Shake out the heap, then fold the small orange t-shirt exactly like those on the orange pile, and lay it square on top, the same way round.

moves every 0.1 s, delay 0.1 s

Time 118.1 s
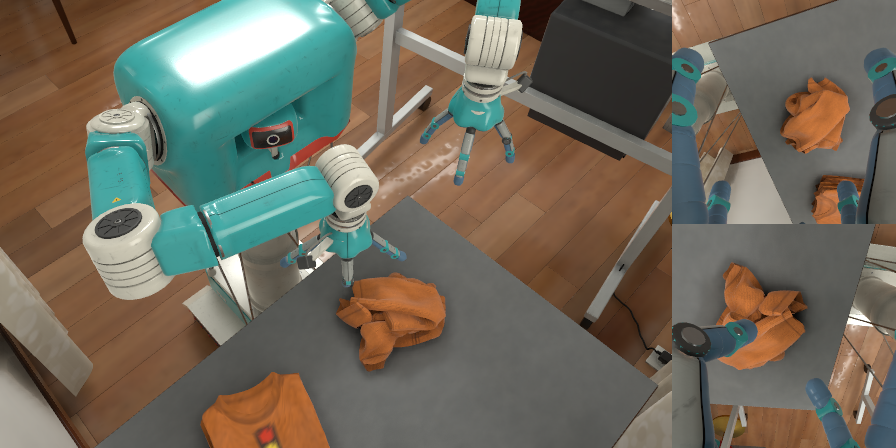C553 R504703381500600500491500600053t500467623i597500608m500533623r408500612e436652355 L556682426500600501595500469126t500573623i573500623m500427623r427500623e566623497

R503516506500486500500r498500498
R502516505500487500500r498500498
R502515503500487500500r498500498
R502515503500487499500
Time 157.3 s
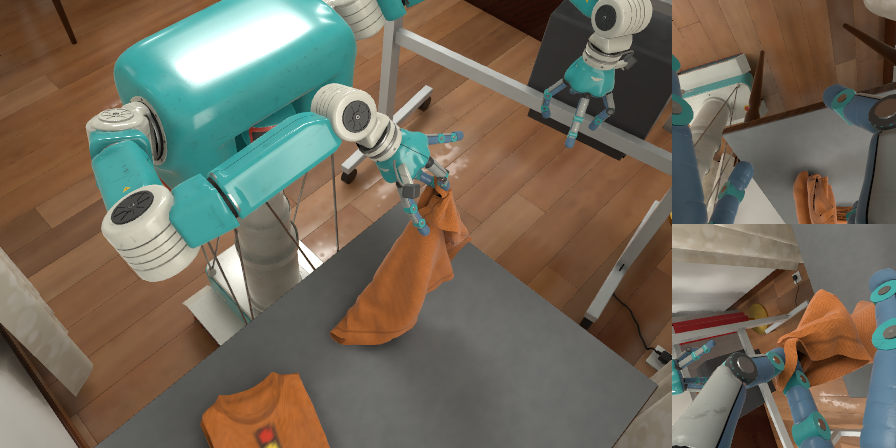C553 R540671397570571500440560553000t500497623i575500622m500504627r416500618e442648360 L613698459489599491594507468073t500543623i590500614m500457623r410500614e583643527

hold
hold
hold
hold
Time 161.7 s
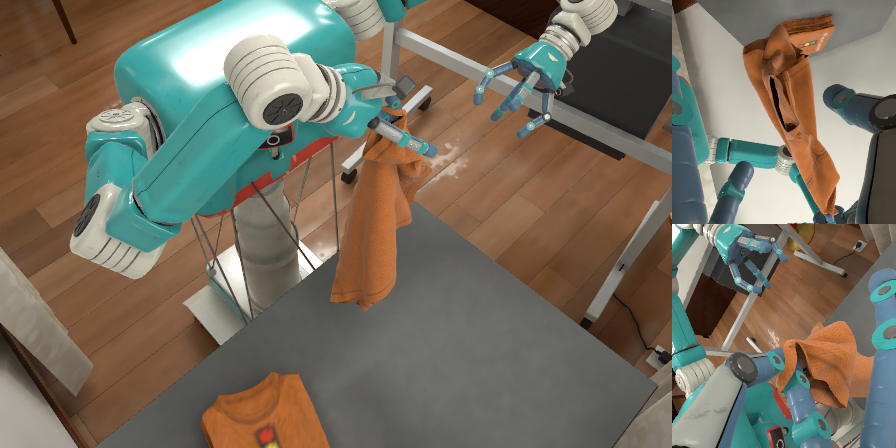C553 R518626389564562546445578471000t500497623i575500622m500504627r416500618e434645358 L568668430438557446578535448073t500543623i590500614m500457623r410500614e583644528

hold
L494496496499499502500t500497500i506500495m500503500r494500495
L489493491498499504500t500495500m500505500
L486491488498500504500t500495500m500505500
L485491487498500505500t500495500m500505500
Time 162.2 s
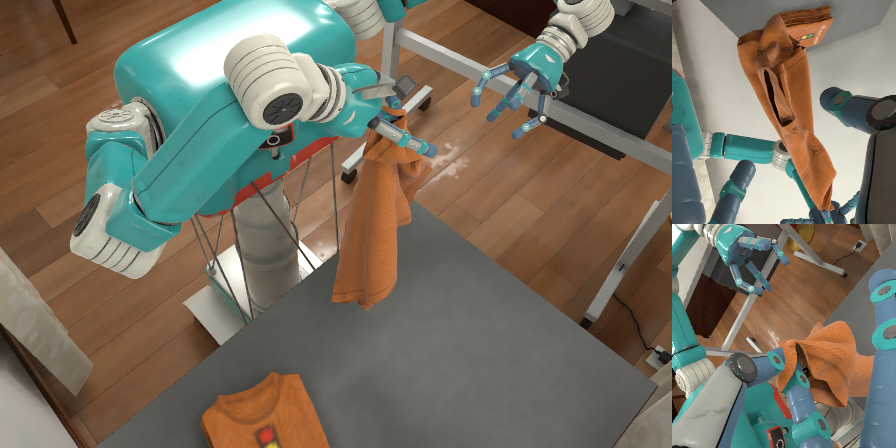C553 R518626389564562546445578471000t500497623i575500622m500504627r416500618e434645358 L565666427437554445577537448066t500540623i594500610m500460623r406500610e583644527

L485491486497499506500t500499500m500502500
L484490486497499506500t500490498i499500500m500515497r501500500
L483489485497499506500t500497500i501500499m500503500r499500499
L483489484497499506500t500488497i499500500m500516495r501500500e500497490
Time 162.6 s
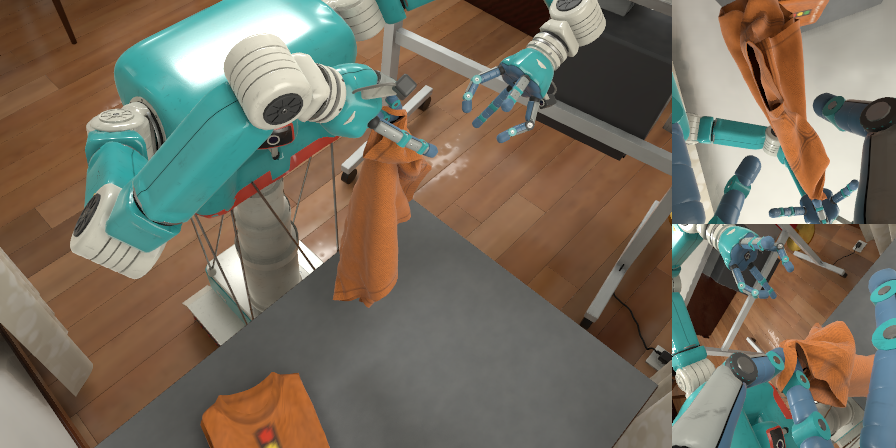C553 R518626389564562546445578471000t500497623i575500622m500504627r416500618e434645358 L559662420433547442574541447050t500533622i594500610m500469622r406500610e584644523

L482490484497499506500t500502501i503500497m500496501r497500497e500497489
L482490485497499506500t500504501e500499489
L483490485497499507500i503500497r497500497
L484489485497499507500i503500497r497500497
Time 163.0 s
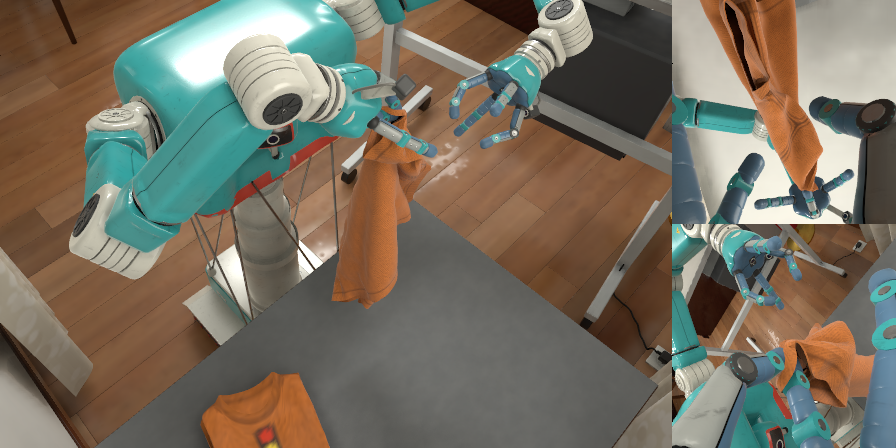C553 R518626389564562546445578471000t500497623i575500622m500504627r416500618e434645358 L551658413430538440571546446051t500533623i593500611m500468623r407500611e584644518

L484490486497499506500m500498500
L485491487497499505500
L486492488498499505500
L488493490498499504500
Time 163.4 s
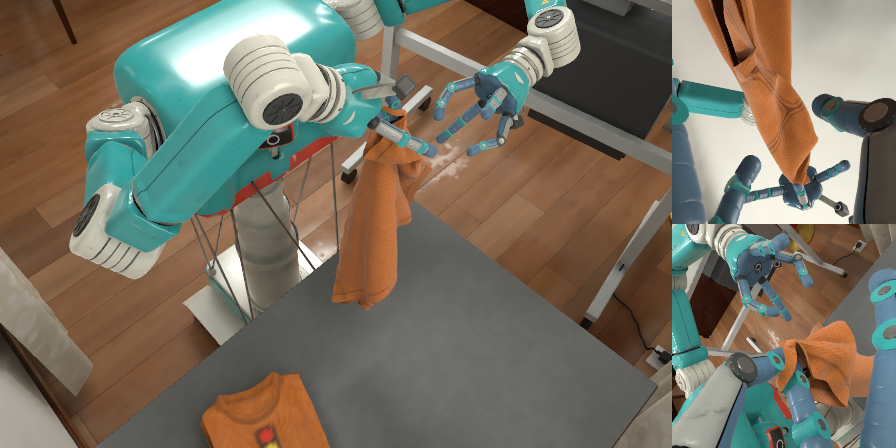C553 R518626389564562546445578471000t500497623i575500622m500504627r416500618e434645358 L545654407428529437567550445055t500534623i593500612m500466623r407500611e584644513

L493495494
L497497499499500501500
hold
hold
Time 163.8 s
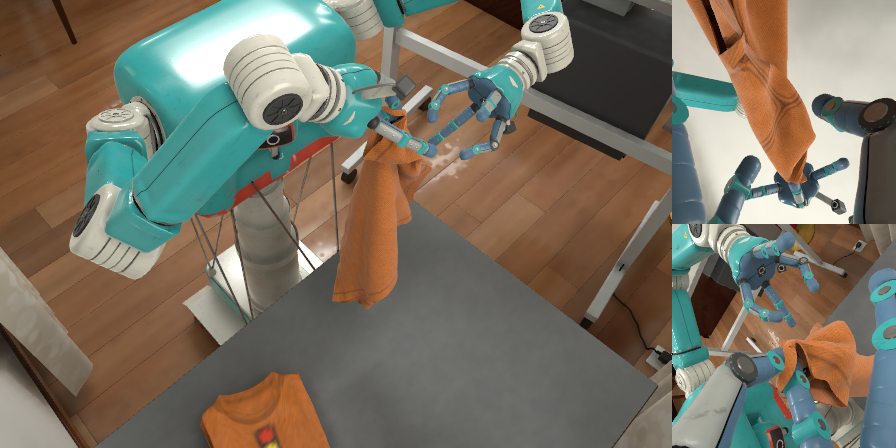C553 R518626389564562546445578471000t500497623i575500622m500504627r416500618e434645358 L542653404427526437566551445055t500534623i593500611m500466623r407500611e584645510

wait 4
L496500498t500503500m500497500
L492501495
L489503493m500497500
L488503493
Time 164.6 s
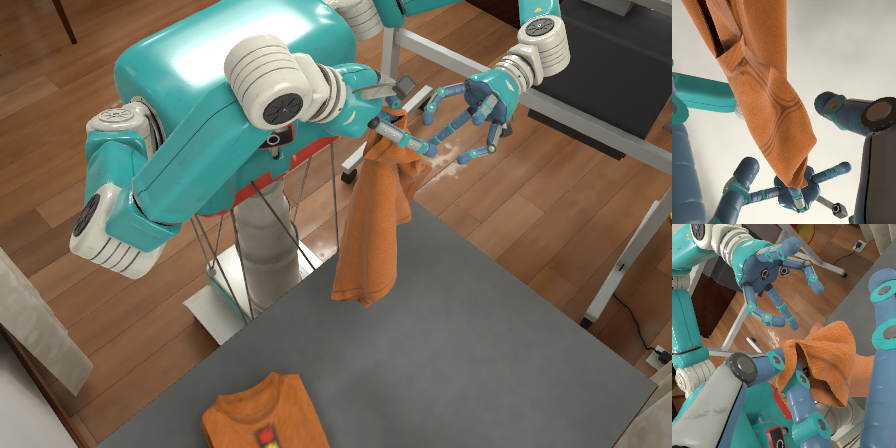C553 R518626389564562546445578471000t500497623i575500622m500504627r416500618e434645358 L540654403427526437566551445060t500537623i593500611m500463623r407500611e584645509

L488503493
L487503492
L487503492
L487504492
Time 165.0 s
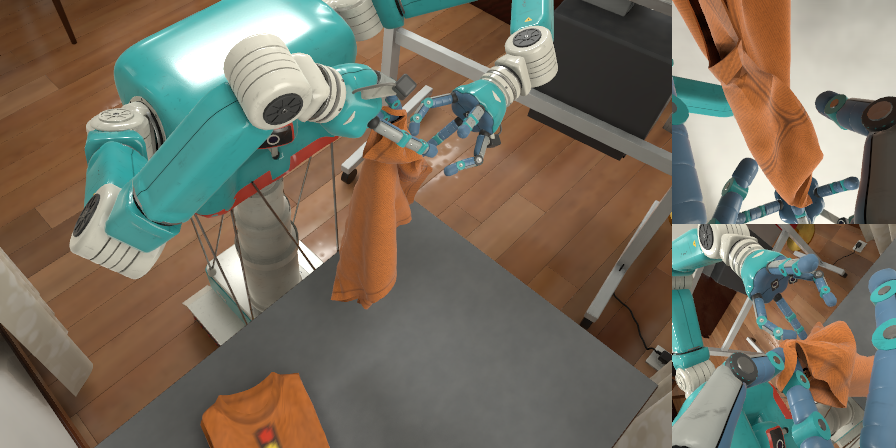C553 R518626389564562546445578471000t500497623i575500622m500504627r416500618e434645358 L535656399427526437566551445061t500537623i593500612m500462623r407500611e583645505

L488504492
L489503493
L490502494
L491502495
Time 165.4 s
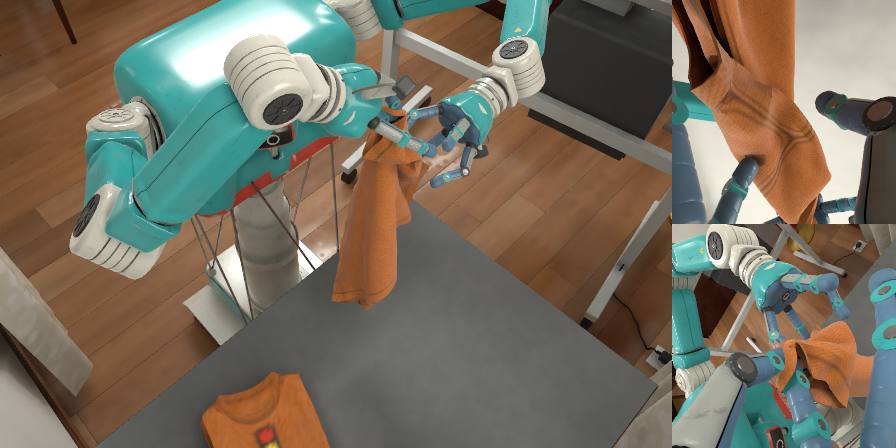C553 R518626389564562546445578471000t500497623i575500622m500504627r416500618e434645358 L530658396427526437566551445061t500537623i593500611m500462623r407500611e583645501

L494501497
hold
hold
hold
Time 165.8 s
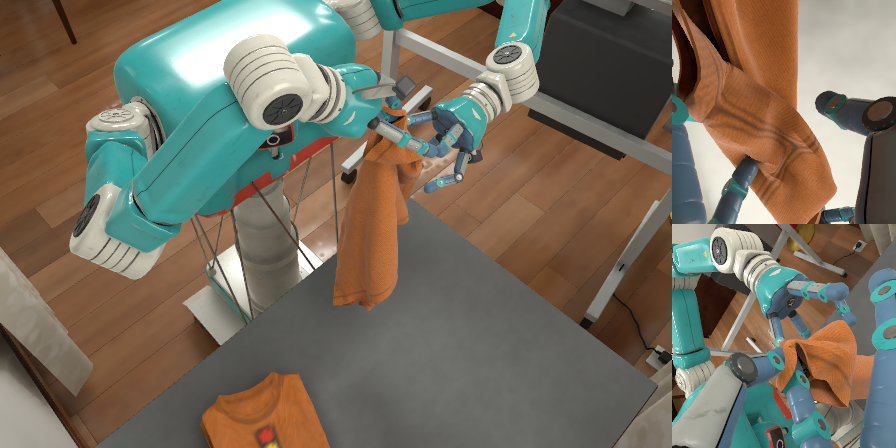C553 R518626389564562546445578471000t500497623i575500622m500504627r416500618e434645358 L528659394427526437566551445061t500537623i593500612m500462623r407500611e582645499

hold
hold
hold
hold
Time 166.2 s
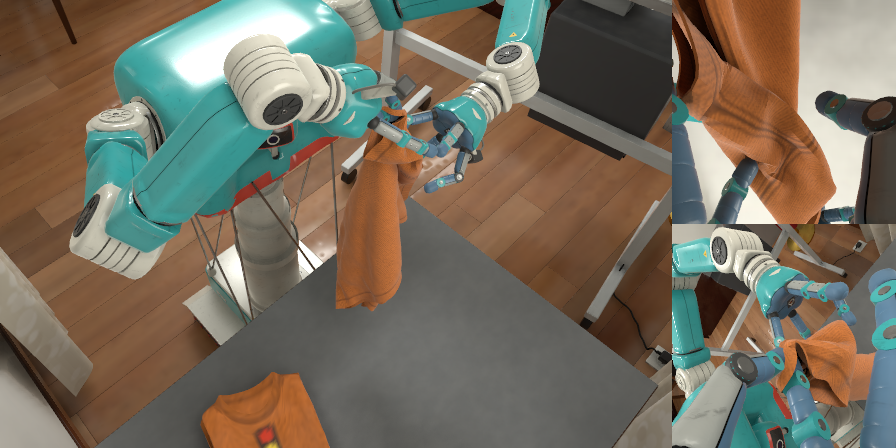C553 R518626389564562546445578471000t500497623i575500622m500504627r416500618e434645358 L528659394427526436566551445061t500537623i593500611m500462623r407500611e582645499

hold
hold
hold
hold
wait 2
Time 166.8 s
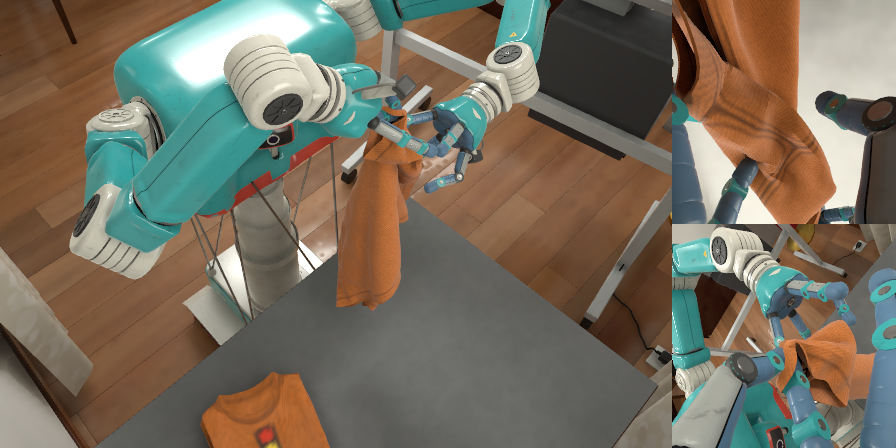C553 R518626389564562546445578471000t500497623i575500622m500504627r416500618e434645358 L528659394427526436566551445061t500537623i593500611m500462623r407500611e582645499

hold
hold
Lt500498500m500502500
Lt500495500m500505500
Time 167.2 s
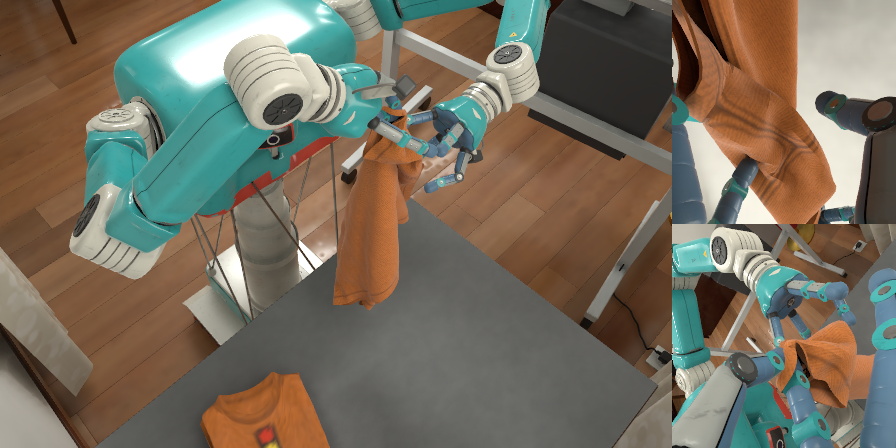C553 R518626389564562546445578471000t500497623i575500622m500504627r416500618e434645358 L528659394427526436566551445061t500537623i593500612m500462623r407500611e582645499

Lt500495500
Lt500495500m500505500
Lt500495500m500505500
Lt500495500m500505500
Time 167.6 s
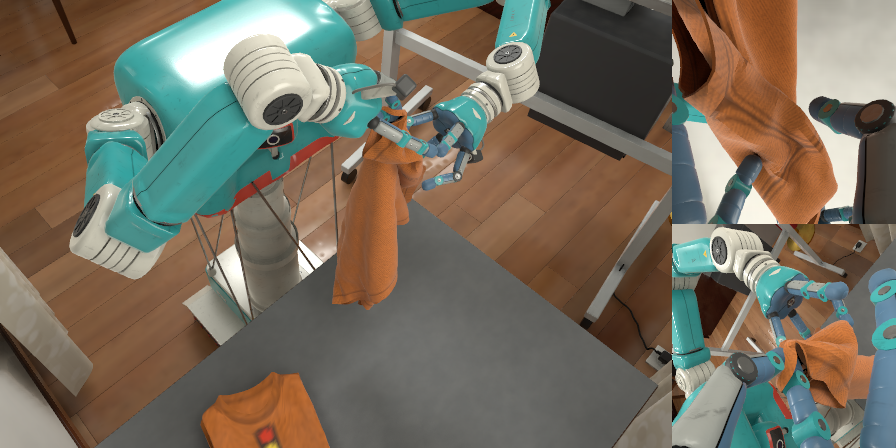C553 R518626389564562546445578471000t500497623i575500622m500504627r416500618e434645358 L528659394427526436566551445050t500531623i593500611m500468623r407500611e582645499

Lt500495500m500505500
Lt500495500m500505500
Lt500495500m500505500
Lt500495500m500505500
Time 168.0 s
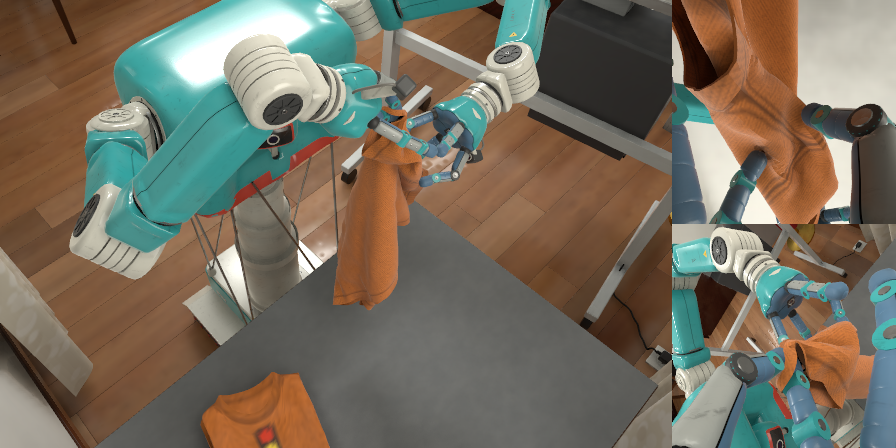C553 R518626389564562546445578471000t500497623i575500622m500504627r416500618e434645358 L528659394427526436566551445038t500525623i593500611m500473623r407500611e582645499

Lt500495500m500505500
Lt500495500m500505500
Lt500495500m500505500
Lt500495500m500505500
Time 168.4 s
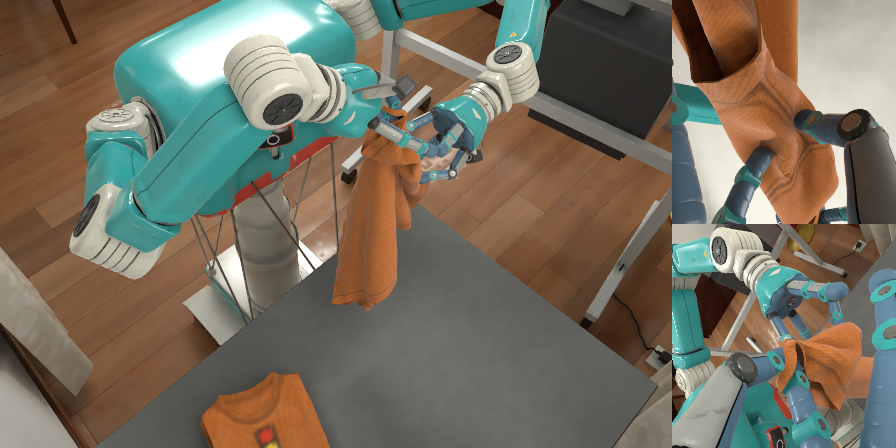C553 R518626389564562546445578471000t500497623i575500622m500504627r416500618e434645358 L528659394427526436566551445026t500518623i593500611m500479623r407500611e582645499

Lt500495500m500505500
Lt500495500m500505500
Lt500495500m500505500
Lt500495500m500505500
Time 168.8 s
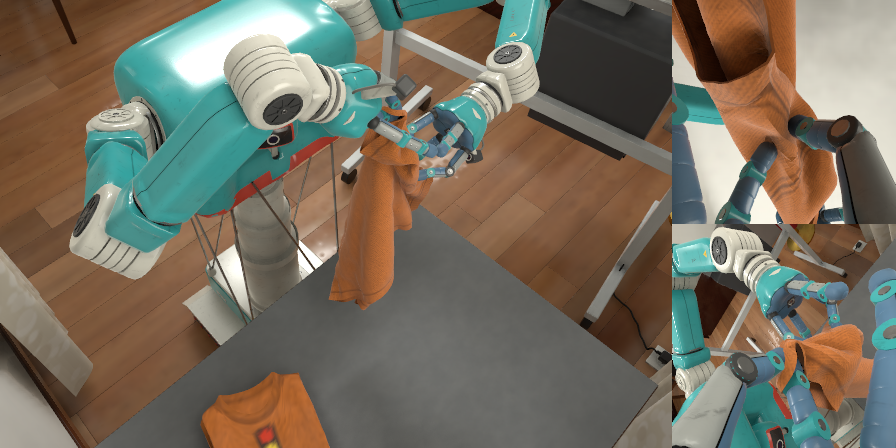C553 R518626389564562546445578471000t500497623i575500622m500504627r416500618e434645358 L528659394427526436566551445014t500512623i593500611m500484623r407500611e582645499

Lt500495500m500506500
Lt500495500m500506500
Lt500495500m500506500
Lt500495500m500506500
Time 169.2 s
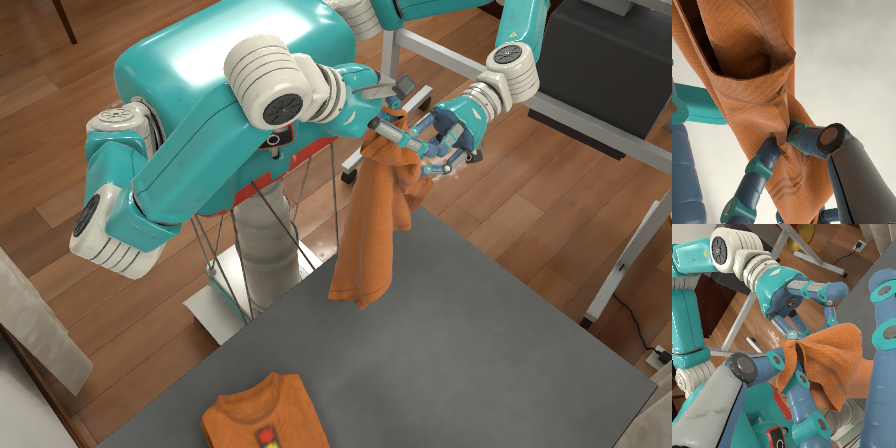C553 R518626389564562546445578471000t500497623i575500622m500504627r416500618e434645358 L528659394427526436566551445003t500506624i593500611m500490624r407500611e582645499

Lt500494500m500507500
Lt500493499m500509501
Lm500511499
Lt500484490i502500498m500524487r498500498
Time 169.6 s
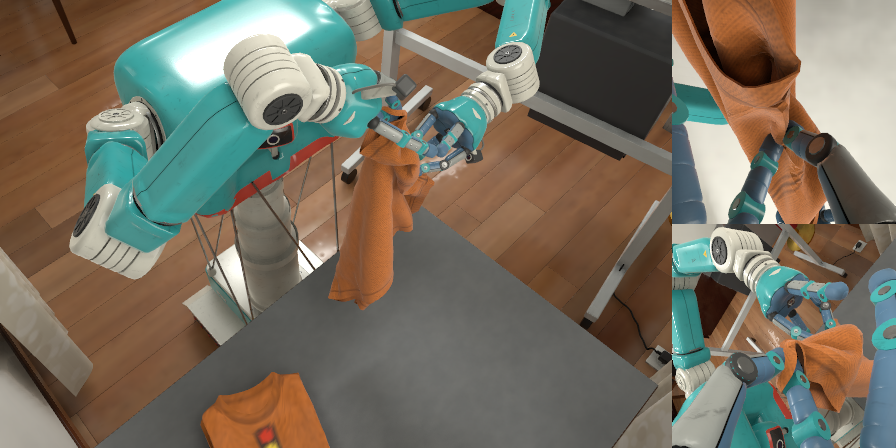C553 R518626389564562546445578471000t500497623i575500622m500504627r416500618e434645358 L528659394427526436566551445000t500505626i593500611m500491628r407500611e582645499

Lt500472479i500500499m500544467r500500499
Lt500462465i498500502m500553444r502500502
Li496500503r504500503
Li496500503r504500503
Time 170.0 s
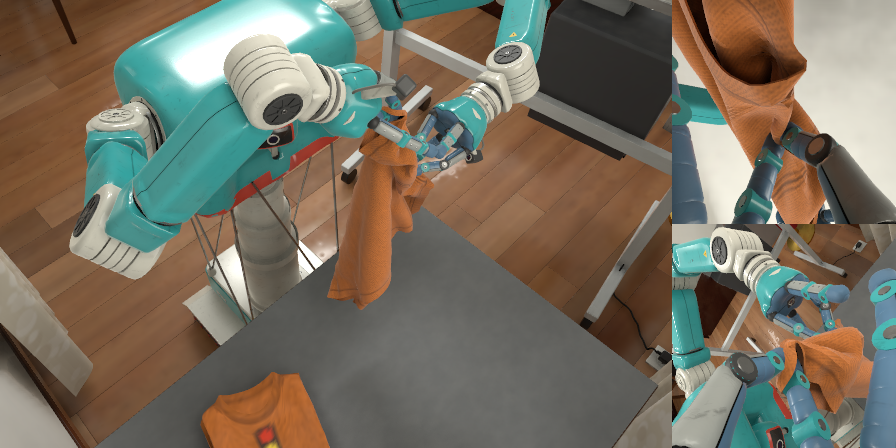C553 R518626389564562546445578471000t500497623i575500622m500504627r416500618e434645358 L528659394427526436566551445000t500502625i590500614m500493628r410500614e582645499

Lt500465467i496500503r504500503
Li496500502r504500502
Li498500501r502500502
Li498500501r502500501
Li495500503r504500502
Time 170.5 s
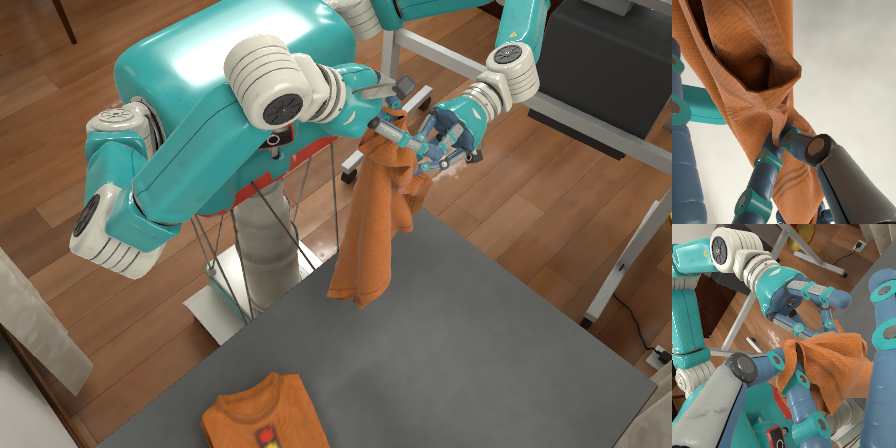C553 R518626389564562546445578471000t500497623i575500622m500504627r416500618e434645358 L528659394427526436566551445000t500502625i584500617m500493628r415500617e582645499

Lt500466468r504500502
Lt500477480i499500500m500543463r499500500
Lt500500495i508500494m500519485r491500494
Lt500527501i511500493m500489497r490500493
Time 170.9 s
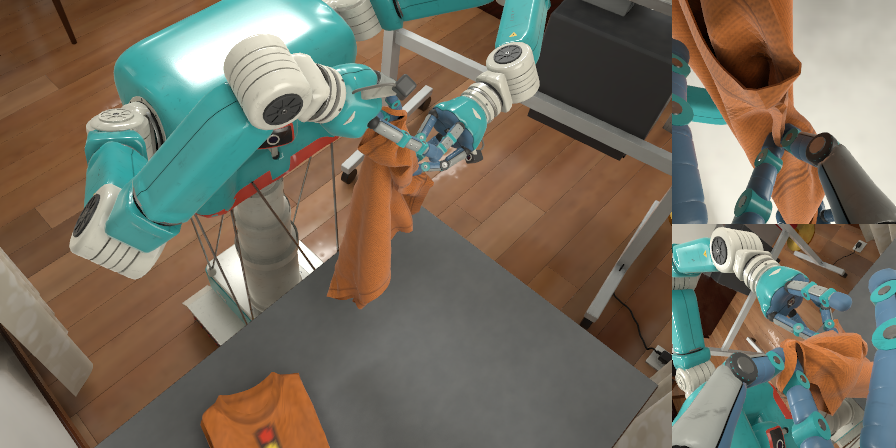C553 R518626389564562546445578471000t500497623i575500622m500504627r416500618e434645358 L529659394427526436566551445000t500503624i581500619m500494628r416500618e582645499

Lt500549500i511500492m500455496
Lt500550498i509500493m500447495r494500495
Lt500529497m500460497
Lt500508498i503500497m500482497r496500497
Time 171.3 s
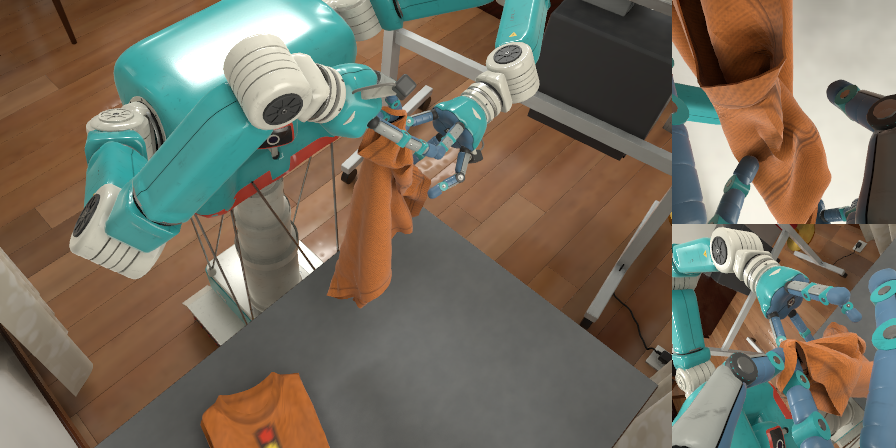C553 R518626389564562546445578471000t500497623i575500622m500504627r416500618e434645358 L528659394427526437566551445083t500552623i593500612m500456624r411500615e582645499

Li503500497m500495500r496500497
Li503500497
Li502500498r497500497
Lr497500497
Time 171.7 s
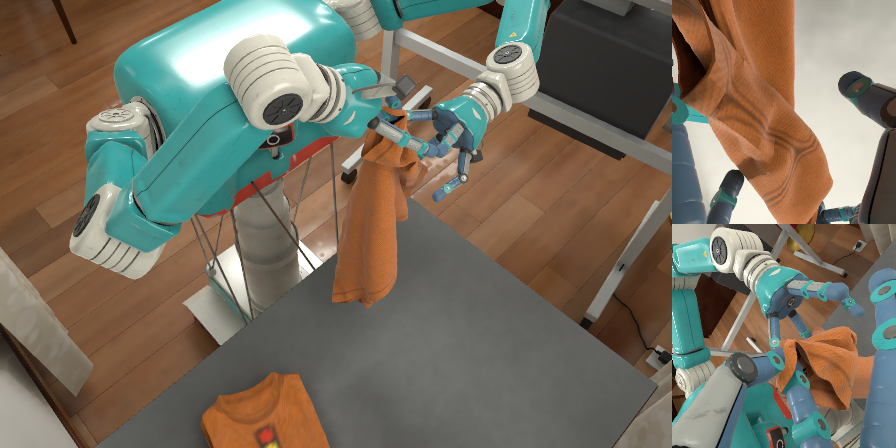C553 R518626389564562546445578471000t500497623i575500622m500504627r416500618e434645358 L528659394427526436566551445096t500555623i593500612m500445623r407500612e582645499

Lr497500497
Li504500496r496500496
hold
hold
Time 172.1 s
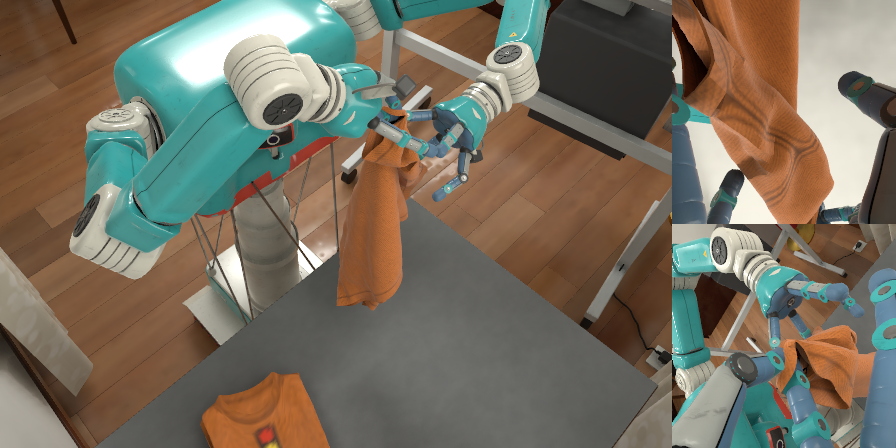C553 R518626389564562546445578471000t500497623i575500622m500504627r416500618e434645358 L528659394427526436566551445095t500555623i592500612m500446623r408500612e582645499

hold
hold
hold
hold
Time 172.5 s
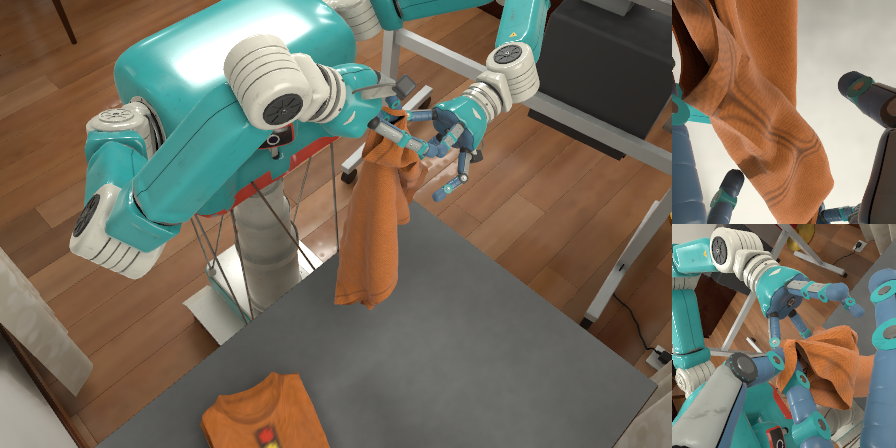C553 R518626389564562546445578471000t500497623i575500622m500504627r416500618e434645358 L528659394427526436566551445095t500555623i592500612m500446623r408500612e582645499

hold
hold
hold
hold
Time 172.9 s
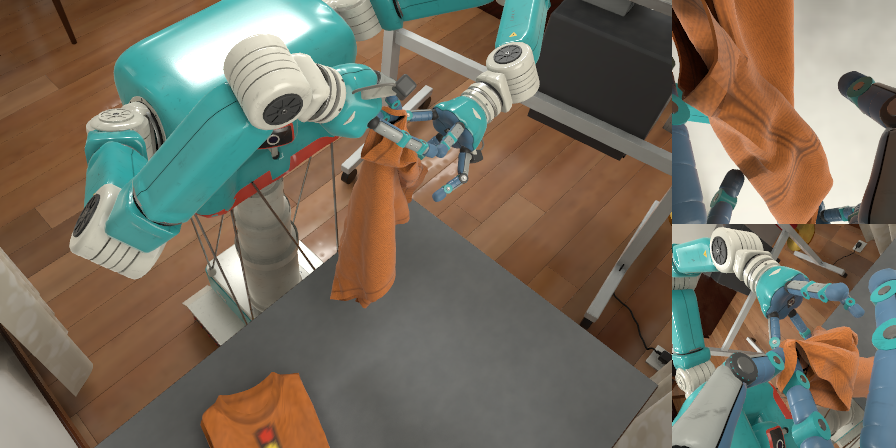C553 R518626389564562546445578471000t500497623i575500622m500504627r416500618e434645358 L528659394427526436566551445095t500555623i592500612m500446623r408500612e582645499

hold
hold
hold
hold
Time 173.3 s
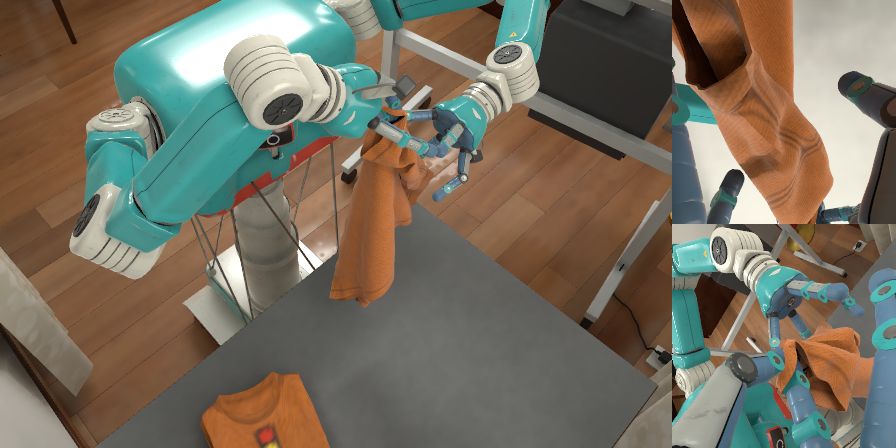C553 R518626389564562546445578471000t500497623i575500622m500504627r416500618e434645358 L528659394427526436566551445095t500555623i592500612m500446623r408500612e582645499

hold
hold
hold
hold
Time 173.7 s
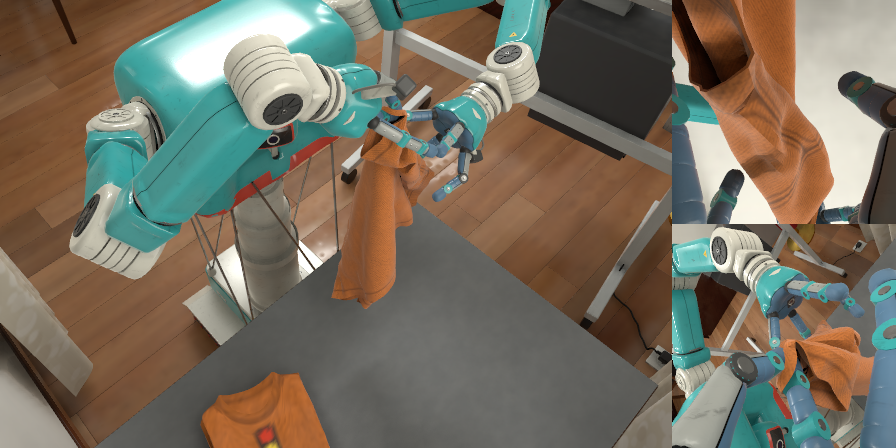C553 R518626389564562546445578471000t500497623i575500622m500504627r416500618e434645358 L528659394427526436566551445095t500555623i592500612m500446623r408500612e582645499

hold
hold
hold
hold
hold
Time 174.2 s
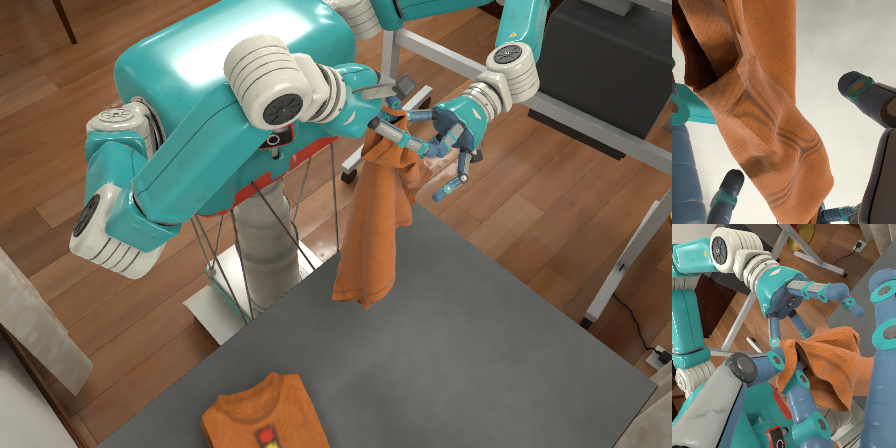C553 R518626389564562546445578471000t500497623i575500622m500504627r416500618e434645358 L528659394427526436566551445095t500555623i592500612m500446623r408500612e582645499

hold
hold
hold
hold
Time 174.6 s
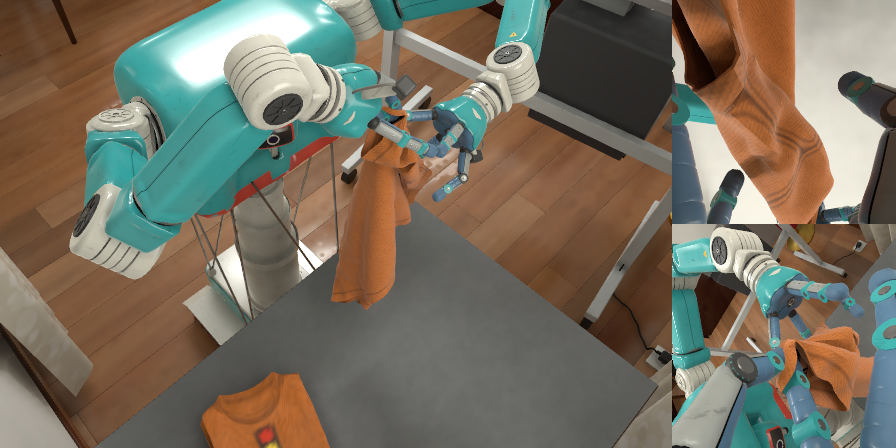C553 R518626389564562546445578471000t500497623i575500622m500504627r416500618e434645358 L528659394427526436566551445095t500555623i592500612m500446623r408500612e582645499

hold
hold
hold
hold
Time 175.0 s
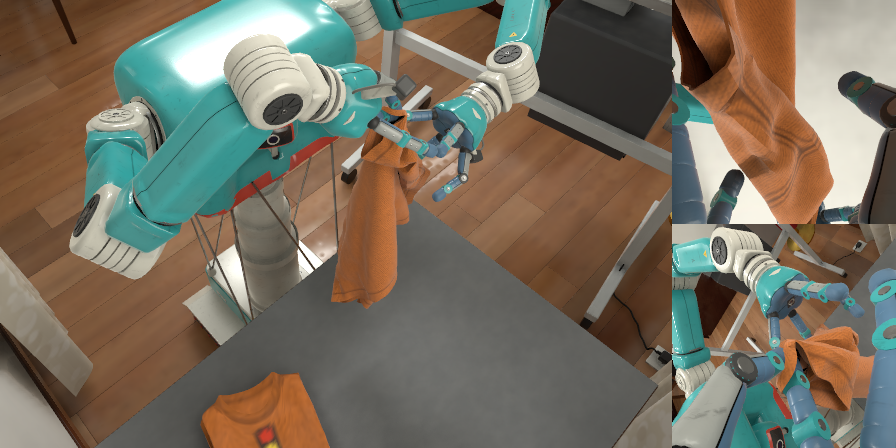C553 R518626389564562546445578471000t500497623i575500622m500504627r416500618e434645358 L528659394427526436566551445095t500555623i592500612m500446623r408500612e582645499

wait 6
L496499499
L494500498
L492501497
L492502497
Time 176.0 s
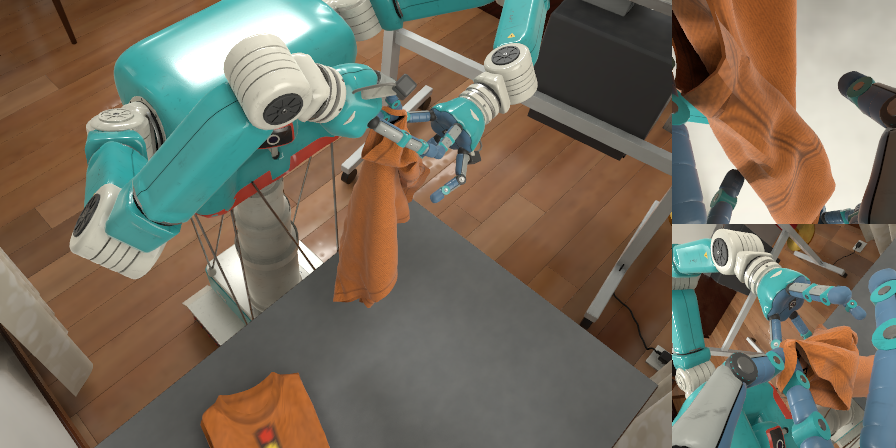C553 R518626389564562546445578471000t500497623i575500622m500504627r416500618e434645358 L527659394427526436566551445095t500555623i592500612m500446623r408500612e582645498

L492502498
L493501498
L496500499
hold
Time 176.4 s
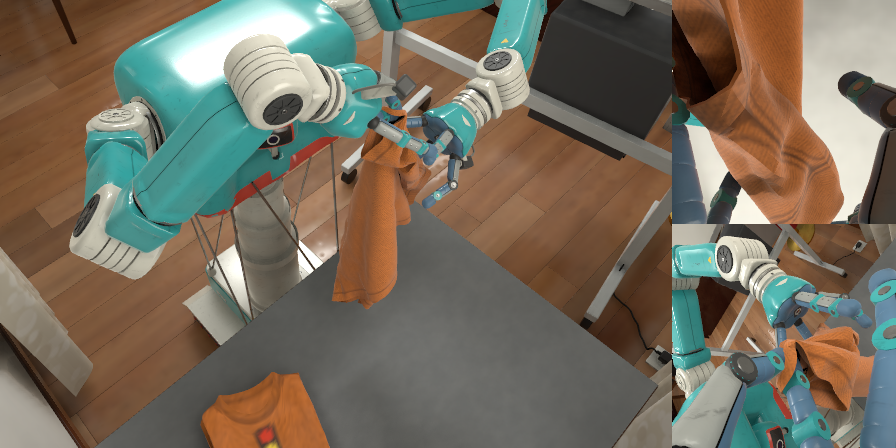C553 R518626389564562546445578471000t500497623i575500622m500504627r416500618e434645358 L524660392427526436566551445095t500555623i592500612m500446623r408500612e581645496

L499499501
hold
hold
hold
hold
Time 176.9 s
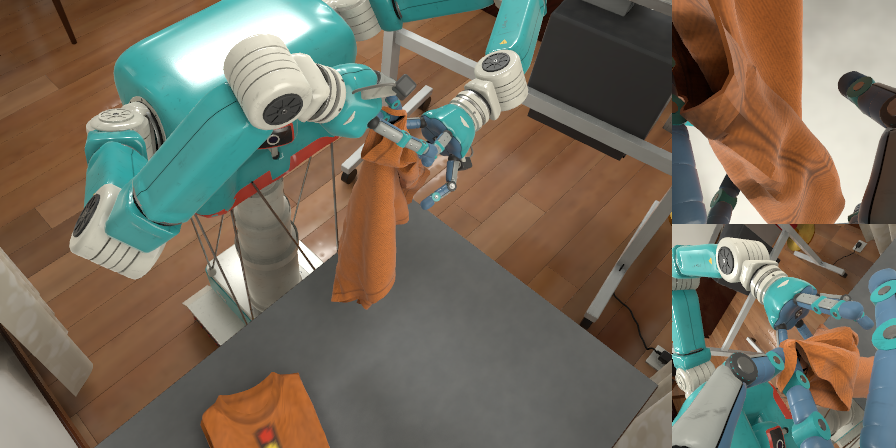C553 R518626389564562546445578471000t500497623i575500622m500504627r416500618e434645358 L524661392427526436566551445095t500555623i592500612m500446623r408500612e581645496

hold
Lt500495500m500505500
hold
Lm500505500
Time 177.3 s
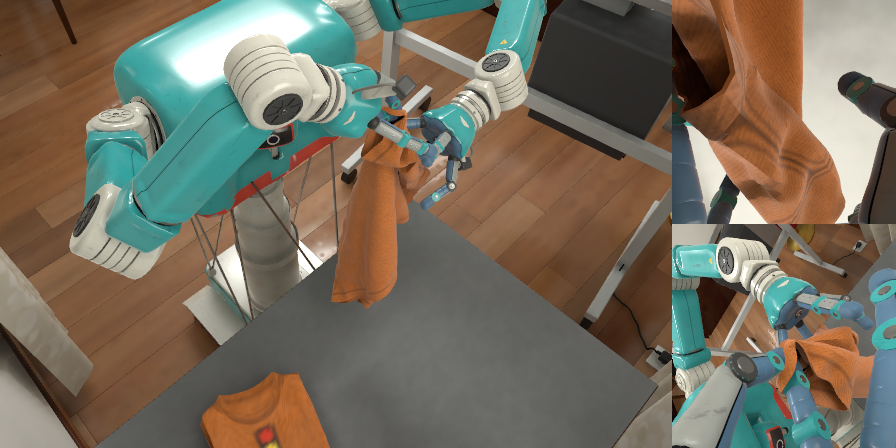C553 R518626389564562546445578471000t500497623i575500622m500504627r416500618e434645358 L524661392427526436566551445093t500553623i592500612m500446623r408500612e581645496

Lt500498500m500505500
Lm500505500
Lt500498500m500505500
Lt500497500m500505500
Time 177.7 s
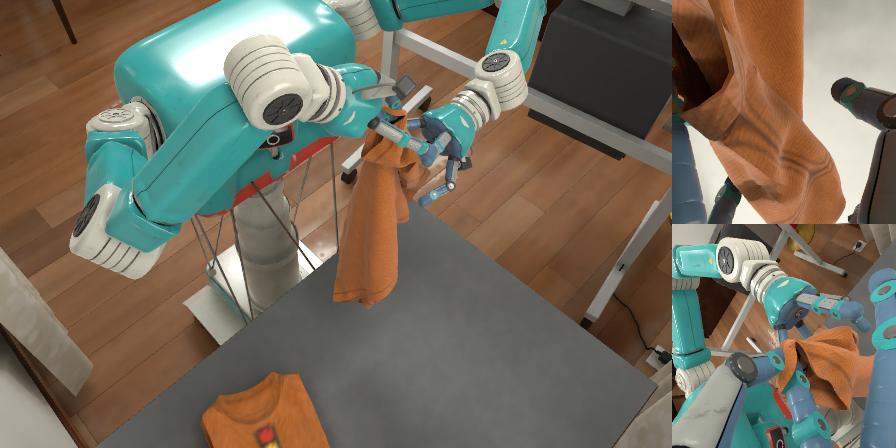C553 R518626389564562546445578471000t500497623i575500622m500504627r416500618e434645358 L524661392427526436566551445082t500549623i592500612m500453623r408500612e581645496

Lt500496500m500505500
Lt500495500m500505500
Lt500495500m500505500
Lt500495500m500505500
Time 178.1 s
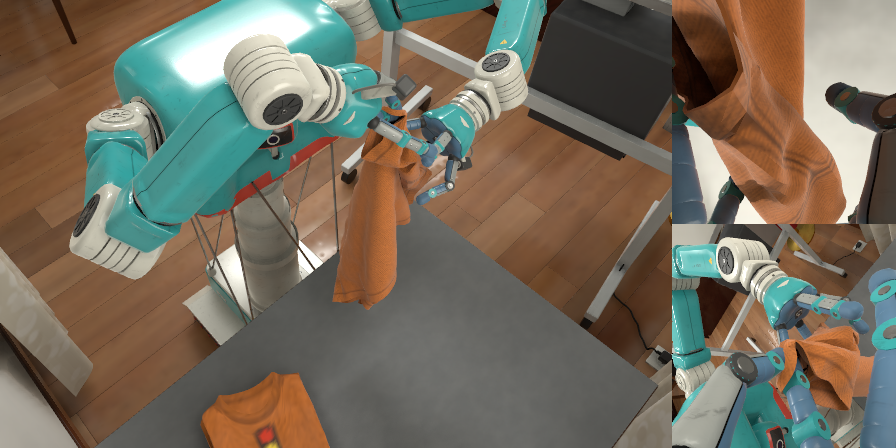C553 R518626389564562546445578471000t500497623i575500622m500504627r416500618e434645358 L524661392427526436566551445072t500544623i592500612m500459623r408500612e581645496

Lt500495500m500505500
Lt500496500m500505500
Lt500496500m500505500
Lt500496500m500505500
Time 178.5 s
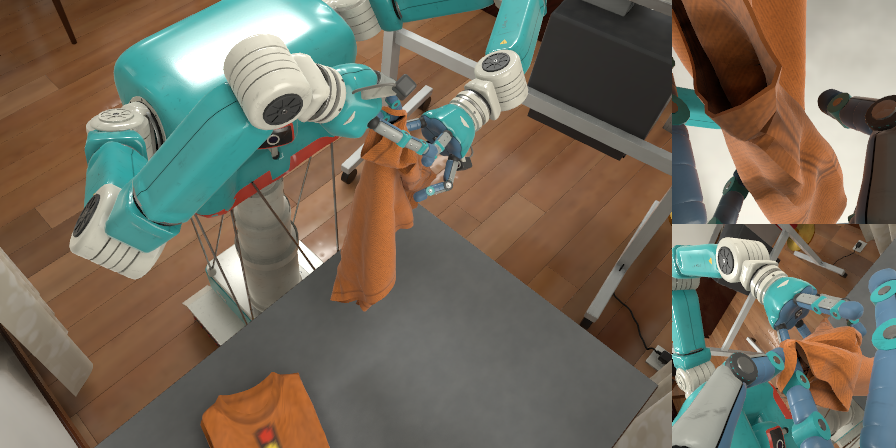C553 R518626389564562546445578471000t500497623i575500622m500504627r416500618e434645358 L524661392427526436566551445061t500539623i592500612m500464623r408500612e581645496

Lt500496500m500505500
Lt500496500m500505500
Lt500496500m500505500
Lt500496500m500505500
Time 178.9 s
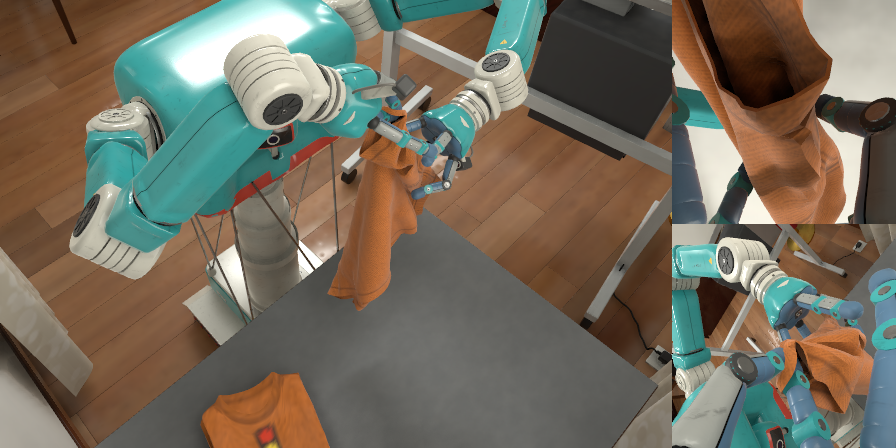C553 R518626389564562546445578471000t500497623i575500622m500504627r416500618e434645358 L524661392427526436566551445050t500534623i592500612m500470623r408500612e581645496

Lt500496500m500505500
Lt500496500m500505500
Lt500496500m500505500
Lt500496500m500505500
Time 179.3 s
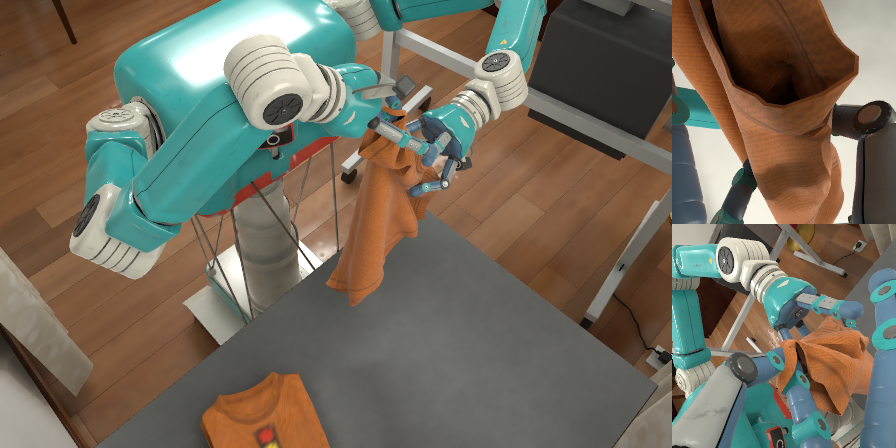C553 R518626389564562546445578471000t500497623i575500622m500504627r416500618e434645358 L524661392427526436566551445039t500529623i592500612m500476623r408500612e581645496

Lt500496500m500505500
Lt500496501m500505500
Lt500496501m500505500
Lt500496500m500505500
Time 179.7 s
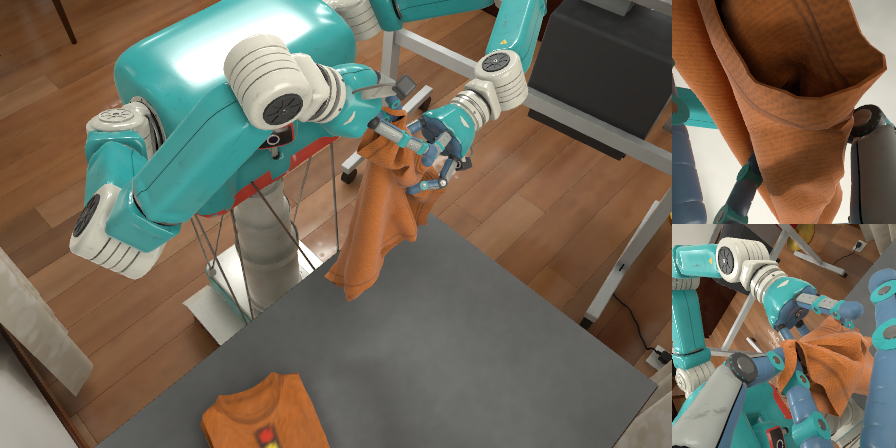C553 R518626389564562546445578471000t500497623i575500622m500504627r416500618e434645358 L524661392427526436566551445029t500524623i592500612m500481623r408500612e581645496

Lt500494500m500505500
Lt500494500m500505500
Lt500495500m500506500
Lt500494500m500506500
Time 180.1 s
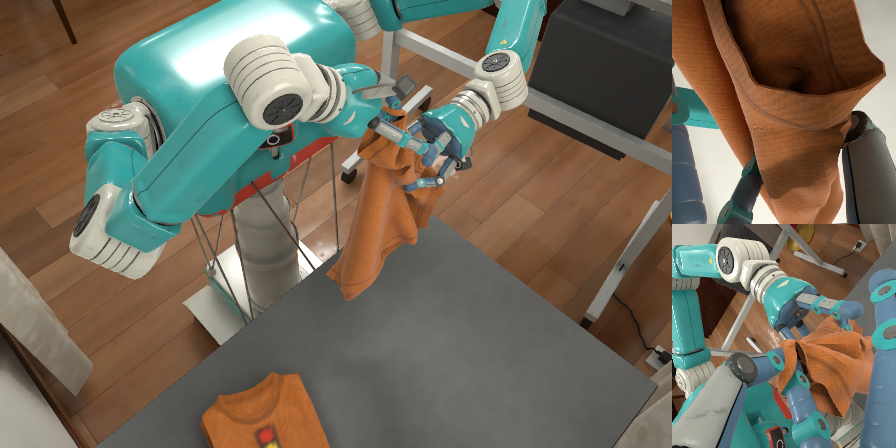C553 R518626389564562546445578471000t500497623i575500622m500504627r416500618e434645358 L524661392427526436566551445017t500517623i593500612m500487624r408500612e581645496

Lt500494500m500506500
Lt500494500m500506500
Lt500494499m500507499
Lt500494499m500508501
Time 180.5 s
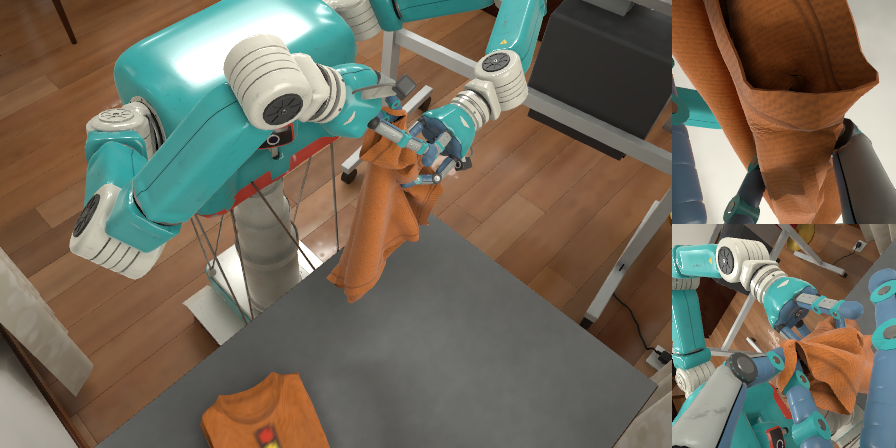C553 R518626389564562546445578471000t500497623i575500622m500504627r416500618e434645358 L524661392427526436566551445004t500510624i593500612m500493624r408500612e581645496

Lt500494499m500508500
Lm500509499
Lt500494499m500506498
Lt500486492i503500498m500523488r497500498
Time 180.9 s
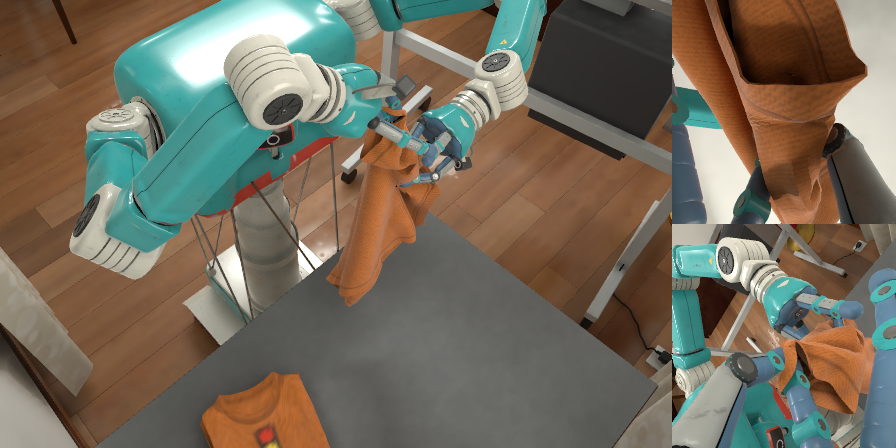C553 R518626389564562546445578471000t500497623i575500622m500504627r416500618e434645358 L524661392427526436566551445001t500509625i593500612m500494628r407500612e581645496

Lt500474481i501500500m500541469r499500500
Lt500466469i497500502m500552446r503500502
Li494500505m500551445r506500505
Li494500504r506500504
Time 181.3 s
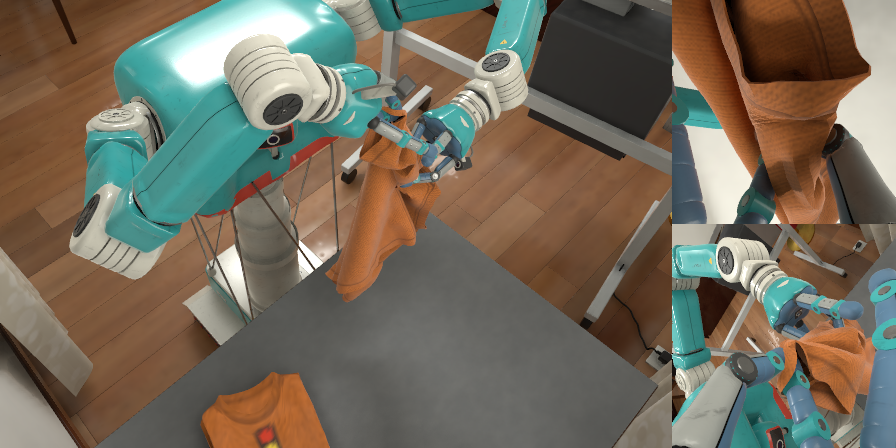C553 R518626389564562546445578471000t500497623i575500622m500504627r416500618e434645358 L524661392427526436566551445000t500509625i591500613m500496627r410500614e581645496

Lt500465469i497500502r503500502
Li498500501r502500501
Li495500503r505500503
hold
Li495500503r505500503
Li496500502
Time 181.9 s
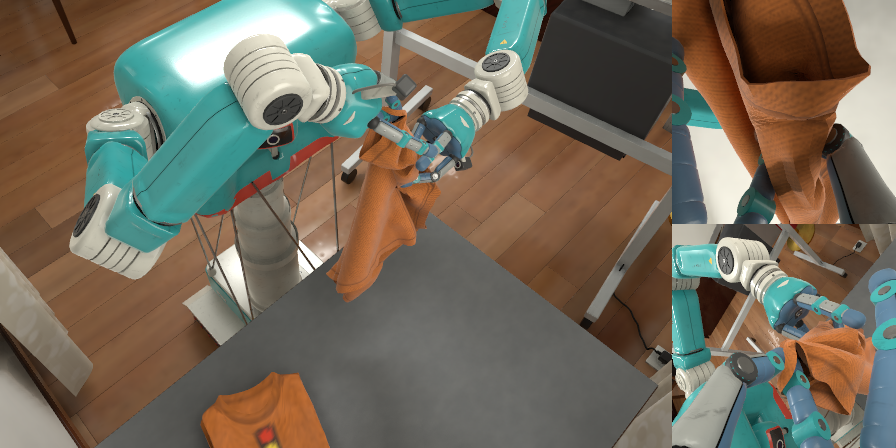C553 R518626389564562546445578471000t500497623i575500622m500504627r416500618e434645358 L524661392427526436566551445000t500509625i582500619m500496627r418500619e581645496

Lr503500501
Li498500501
Li498500501r502500501
Li498500501r503500501
hold
Li498500501
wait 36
Rt500528475i502500499m500454454r497500498
Rt500510490i510500495m500472477r493500495
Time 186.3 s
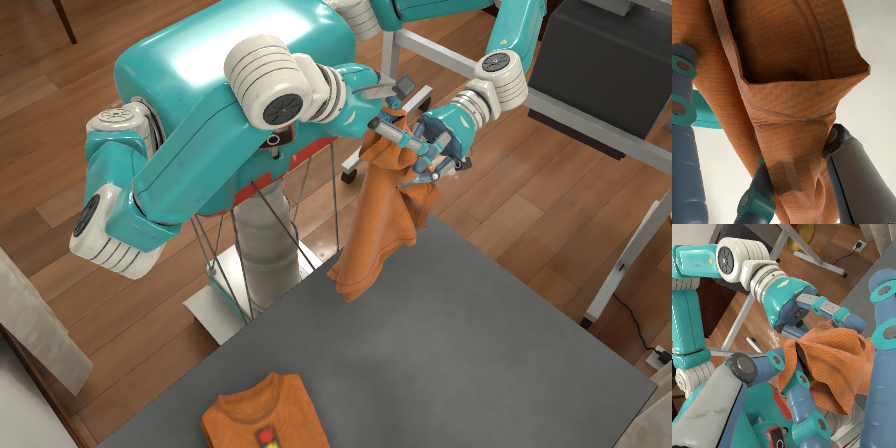C553 R518626389564562546445578471000t500497623i575500622m500504627r416500618e434645358 L524661392427526436566551445000t500509625i576500622m500496627r424500622e581645496

Rt500484500i512500493m500496491r489500491
Rt500477501i517500488m500523497r491500493
Rt500476502i513500490m500527496r493500494
Rt500486500m500527499r494500495
